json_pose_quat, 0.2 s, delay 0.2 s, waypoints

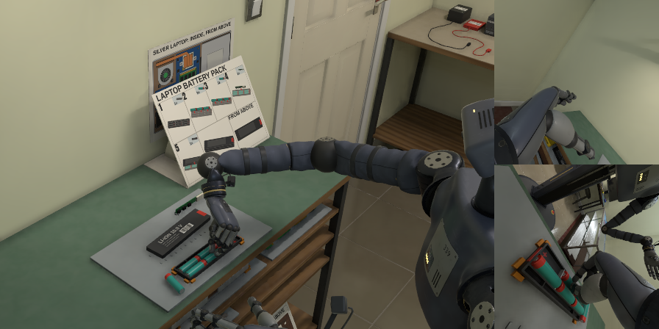R 585 -260 36, 34 44 -83, -79 61 0, 0, tips 15 41 122, 16 55 124, 7 44 71, -10 40 62, -21 39 56. L 549 205 315, 59 -79 -17, -80 -55 -23, 96, tips 15 12 123, 21 -106 124, 4 -106 125, -13 -107 122, -28 -104 102. Camera 554 959 1113, -2 -83 -55, -100 -1 7
{"right": {"position": [0.585, -0.260, 0.036], "rotation": [0.259, -0.425, 0.858, 0.125], "gripper": 0.000, "thumb": [0.015, 0.041, 0.122], "index": [0.016, 0.055, 0.124], "middle": [0.007, 0.044, 0.071], "ring": [-0.010, 0.040, 0.062], "little": [-0.021, 0.039, 0.056]}, "left": {"position": [0.549, 0.205, 0.315], "rotation": [0.220, 0.639, -0.418, 0.607], "gripper": 0.096, "thumb": [0.015, 0.012, 0.123], "index": [0.021, -0.106, 0.124], "middle": [0.004, -0.106, 0.125], "ring": [-0.013, -0.107, 0.122], "little": [-0.028, -0.104, 0.102]}}

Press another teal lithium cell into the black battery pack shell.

{"right": {"position": [0.587, -0.260, 0.039], "rotation": [0.256, -0.424, 0.860, 0.124], "thumb": [0.015, 0.038, 0.123], "index": [0.016, 0.057, 0.124], "middle": [0.007, 0.044, 0.069], "ring": [-0.010, 0.041, 0.062], "little": [-0.020, 0.039, 0.055]}, "left": {"position": [0.550, 0.204, 0.315], "rotation": [0.221, 0.639, -0.419, 0.606]}}
